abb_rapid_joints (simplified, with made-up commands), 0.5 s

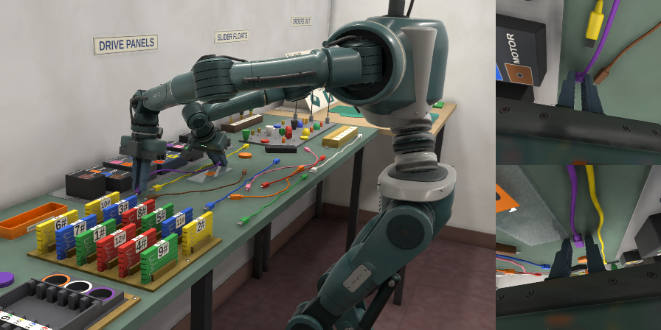R joints 68 -23 -90 19 50 -105 -40, 515 -37 817, -6 -64 -77, 100 -9 0, 21. L joints 82 39 -102 69 81 -77 -60, 556 318 831, 0 18 -98, -100 5 1, 11. Torso joints 391. Base. Camera -245 1430 1282, 40 -88 -28, -90 -42 4
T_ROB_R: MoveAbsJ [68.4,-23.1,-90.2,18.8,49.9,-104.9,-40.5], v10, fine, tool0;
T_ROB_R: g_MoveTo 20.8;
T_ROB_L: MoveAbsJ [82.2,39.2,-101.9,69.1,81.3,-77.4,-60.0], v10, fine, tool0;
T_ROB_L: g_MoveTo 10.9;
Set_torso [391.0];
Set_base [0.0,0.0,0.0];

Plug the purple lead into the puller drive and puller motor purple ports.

T_ROB_R: MoveAbsJ [68.1,-23.2,-90.5,18.2,49.6,-104.3,-40.6], v10, fine, tool0;
T_ROB_R: g_MoveTo 0.0;
T_ROB_L: MoveAbsJ [82.1,39.1,-101.9,68.9,81.3,-77.4,-60.1], v10, fine, tool0;
T_ROB_L: g_MoveTo 0.0;
Set_base [-0.1,0.1,0.0];
